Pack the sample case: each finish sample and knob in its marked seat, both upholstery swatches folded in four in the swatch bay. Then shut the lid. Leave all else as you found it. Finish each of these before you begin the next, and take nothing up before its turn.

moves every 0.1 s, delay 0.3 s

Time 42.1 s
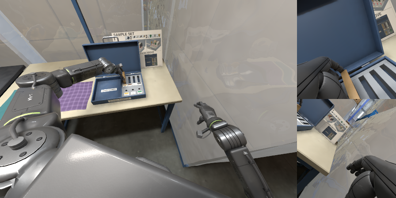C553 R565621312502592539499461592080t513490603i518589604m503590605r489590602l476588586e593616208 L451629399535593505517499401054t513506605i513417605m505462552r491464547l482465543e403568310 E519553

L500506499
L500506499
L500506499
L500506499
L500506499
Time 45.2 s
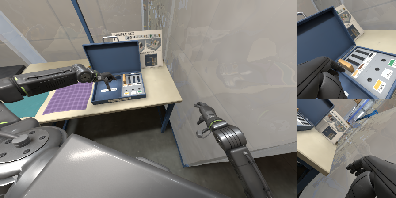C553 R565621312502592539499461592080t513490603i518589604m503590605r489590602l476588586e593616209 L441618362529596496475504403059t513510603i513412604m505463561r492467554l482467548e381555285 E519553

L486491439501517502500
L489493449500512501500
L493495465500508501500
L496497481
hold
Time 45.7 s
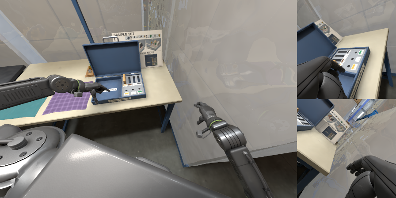C553 R565621312502592539499461592080t513490603i518589604m503590605r489590602l476588586e593616209 L433614335523597492448505415059t513510603i513412604m505464562r492467555l482467549e375546262 E519553

hold
hold
hold
hold
hold
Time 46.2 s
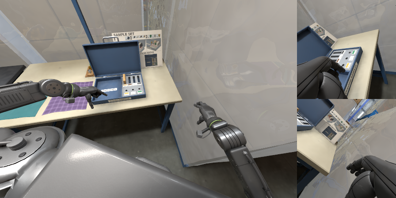C553 R565621312502592539499461592080t513490603i518589604m503590605r489590602l476588586e593616209 L432613328522597491443505418059t513510603i513412604m505464562r492467555l482467549e374544254 E519553

B502503500
B505510500
B509519500
B513527500
B518534500
L498501501 B521541499
B524547499
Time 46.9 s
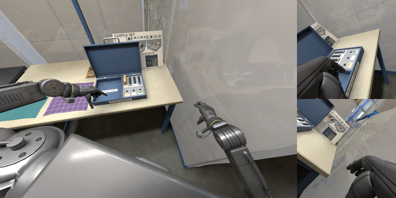C553 R564621312501592539499461592080t513490603i518589604m503590605r489590602l476588586e592616210 L431612329521597491443505418059t513510603i513412604m505464562r492467555l482467549e373544255 E519553

B526552500
B529555500
B530558499
B531561499
B531562500
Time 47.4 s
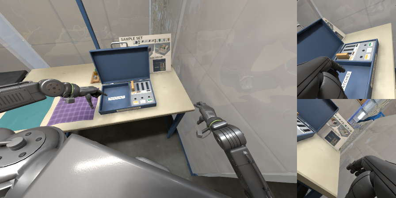C553 R565621312501592539499461592080t513490603i518589604m503590605r489590602l476588586e593616209 L432612328521597491443505418059t513510603i513412604m505464562r492467555l482467549e374544254 E519553

B531561500
B530559500
B529557499
B527553499
B525548500
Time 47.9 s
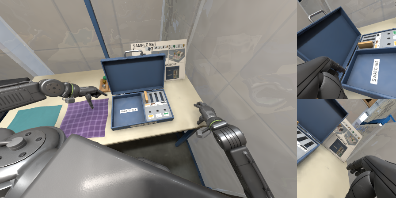C553 R565621312502592539499461592080t513490603i518589604m503590605r489590602l476588586e594616209 L432613328522597491443505418059t513510603i513412604m505464562r492467555l482467549e375544254 E519553

B522542500
B518536500
B514529500
B510521500
B507512500
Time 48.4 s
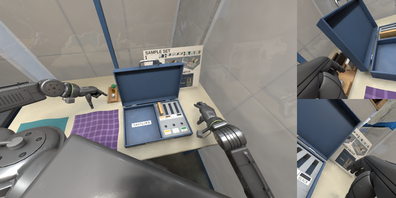C553 R565621312502592539499461592080t513490603i518589604m503590605r489590602l476588586e594616208 L432613328522597491443505418059t513510603i513412604m505464562r492467555l482467549e375544253 E519553

L502499498500500500500
hold
hold
hold
hold
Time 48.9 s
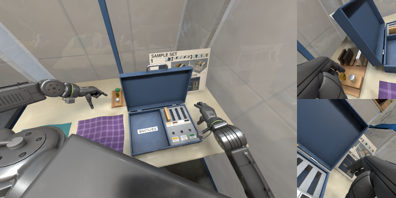C553 R566621312502592539499461592080t513490603i518589604m503590605r489590602l476588586e594616208 L432613328522597491443505418059t513510603i513412604m505464562r492467555l482467549e375544253 E519553

hold
hold
hold
hold
hold
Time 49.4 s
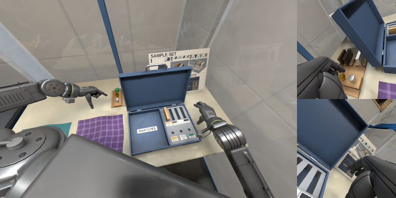C553 R565621312502592539499461592080t513490603i518589604m503590605r489590602l476588586e594616209 L432613328522597490443505418059t513510603i513412604m505464562r492467555l482467549e375544254 E519553

hold
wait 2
L508501508500503500500
L517503519501506501500
L527505532502512502500
L533507541502517503500
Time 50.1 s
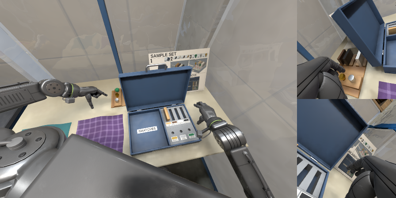C553 R565621312502592539499461592080t513490603i518589604m503590605r489590602l476588586e593616209 L432613328522597491443505418059t513510603i513412604m505464562r492467555l482467549e375544254 E519553

L536508544503521503500
L536508543503522503500
L535508540503523504500
L535507539503523504500
L535508538504523503500
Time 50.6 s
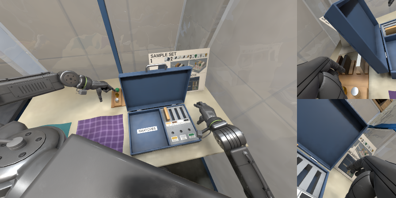C553 R565621312502592539499461592080t513490603i518589604m503590605r489590602l476588586e593616209 L442615342517598488429504430059t513510603i513412604m505464562r492467555l482467549e377551274 E519553

L536509539504523503500
L539512539504522503500e545517553
L541514537503521503500
L538517528503517503500
L531517517502512503500
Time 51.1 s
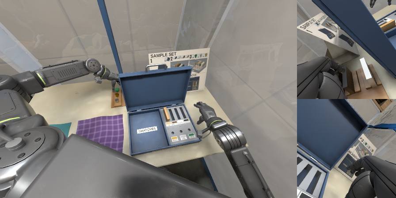C553 R565621312502592539499461592080t513490603i518589604m503590605r489590602l476588586e593616209 L457620359508599488409502459059t513510603i513412604m505464562r492467555l482467549e390560298 E519553

L519512506
hold
L502501499
L500500499501500500500
hold
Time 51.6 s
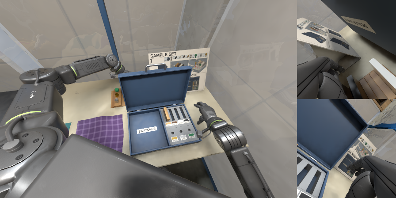C553 R565621312502592539499461592080t513490603i518589604m503590605r489590602l476588586e593616208 L471626370502599489402500481059t513510603i513412604m505464562r492467555l482467549e406566313 E519553

hold
hold
hold
hold
hold
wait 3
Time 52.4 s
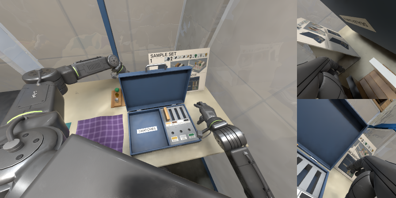C553 R565621312502592539499461592080t513490603i518589604m503590605r489590602l476588586e593616208 L472627370501599490402500482059t513510603i513412604m505464562r492467555l482467549e407566314 E519553

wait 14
L500505499
L500511500
L500514500
L500514499
L500513499
L500511499
hold
L500503499
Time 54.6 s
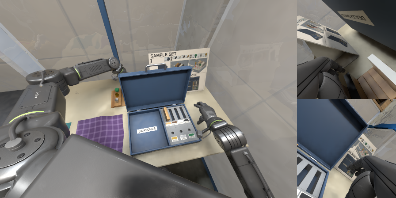C553 R565621312502592539499461592080t513490603i518589604m503590605r489590602l476588586e593616208 L471631371501599490402500482059t513510603i513412604m505464562r492467555l482467549e408568314 E519553

hold
hold
hold
hold
hold
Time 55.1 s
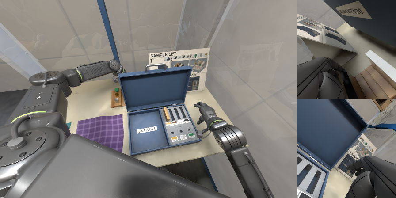C553 R565621312502592539499461592080t513490603i518589604m503590605r489590602l476588586e593616208 L471634371501599490402500482059t513510603i513412604m505464562r492467555l482467549e409570314 E519553

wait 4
Lt500492501i500505501
hold
Lt500495501i500502500
Lt500489503i500508502m500500499r500499499
L500496498t500487503i500509502m500500497r500500498l501500498
L499485498500499500500t500484502i500511502r500500497
L493476496500497500500t500482502i500512502m500500497
L481471489500492500500t500483502i500513502m500500497r500500498l500500498
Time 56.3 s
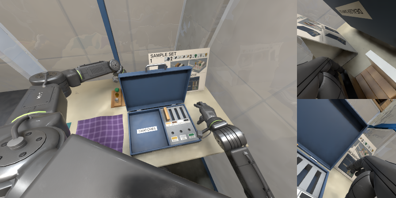C553 R565621312502592539499461592080t513490603i518589604m503590605r489590602l476588586e593616208 L471634371502599490402500482056t513508604i513415605m505463562r492466555l482467549e409570314 E519553

L470472480500488500500t500487501i500509501r500500498
L464475471500483500500t500492500i500505500m500500497r500500498l500500498
L463479465500480500500t499511498i499483497m500500502r500500502l500500502
L473485472500484500500t499508498i499486497m500500506r500500504l500501504
L486492483t500506498i500488497
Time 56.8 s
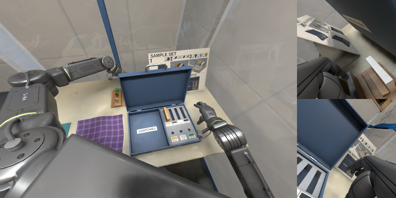C553 R565621312501592539499461592080t513490603i518589604m503590605r489590602l476588586e593616208 L464624367502600490404500472028t513489606i513434608m505463557r492467551l482467546e401565309 E519553

Lt500498499i500496498l500500502
Lt500494500i500496498
L500500500499500500500t500493500i500496498
L500499499i500496498
Lt500496500i500496498
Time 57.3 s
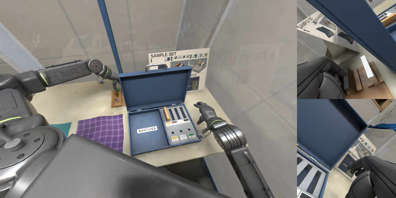C553 R565621312502592539499461592080t513490603i518589604m503590605r489590602l476588586e593616209 L456620359504600491410500456038t512494604i513423607m505463562r492467555l482467550e389560297 E519553

Lt500497500i500492498
hold
Lt500497500
Lt500497500
hold
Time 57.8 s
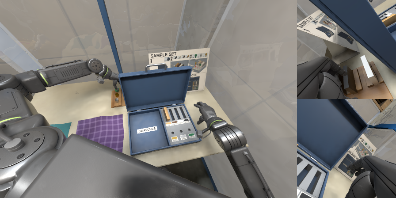C553 R565621312502592539499461592080t513490603i518589604m503590605r489590602l476588586e593616209 L456620359504599490410500456033t512487604i513420606m505463562r492467555l482467550e389560297 E519553

Lt500498500
Lt500498500
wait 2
Lt500499500
Lt500499500
Lt500501500i500501500
Lt500494499i500508502m500500499r500499499l501500499
Lt500501500i500499499m501500500r500500501l501500500
Lt500499500i500499498m500500501r500500501
Lt500500501i500497498m500500501
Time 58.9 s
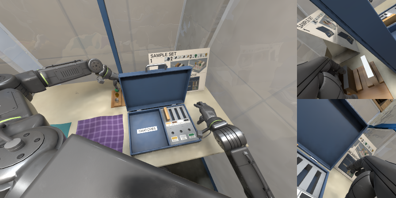C553 R565621312502592539499461592080t513490603i518589604m503590605r489590602l476588586e593616209 L456620359504599490410500456029t513482604i513417606m505463562r492467555l482467550e389560297 E519553

hold
Lt500498500i500503499
Lt500496500i500506500
Li500506500
Li500507500
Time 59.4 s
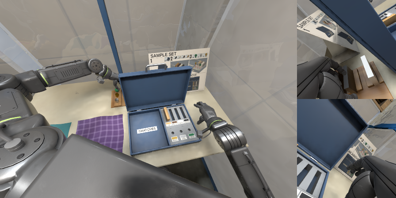C553 R565621312502592539499461592080t513490603i518589604m503590605r489590602l476588586e593616209 L456620359504599490410500456026t513480605i513420605m505463563r492466556l483467550e389560297 E519553

Lt500497500i500506500
Lt500497500i500506500
Lt500497500i500506500
Lt500496500i500505500
Lt500496500i500505500
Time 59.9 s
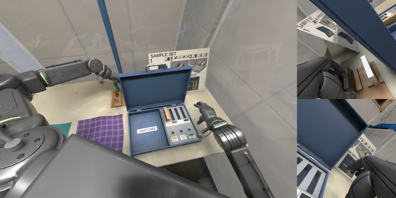C553 R565621312502592539499461592080t513490603i518589604m503590605r489590602l476588586e593616209 L456620359504599490410500456016t513476605i513430605m505463563r492466556l483467550e389560297 E519553

Lt500496500i500505500
Lt500496500i500504500
Lt500496500i500504500
Lt500495500i500504500
Lt500495500i500504500
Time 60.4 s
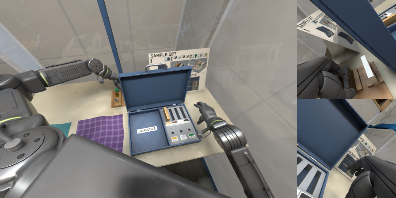C553 R565621312502592539499461592080t513490603i518589604m503590605r489590602l476588586e593616209 L456620359504599490410500456007t513470605i513438605m505463563r492466556l483467550e389560297 E519553

Li500504500
Li500504500
Li500504500
Li500504500
Li500504500
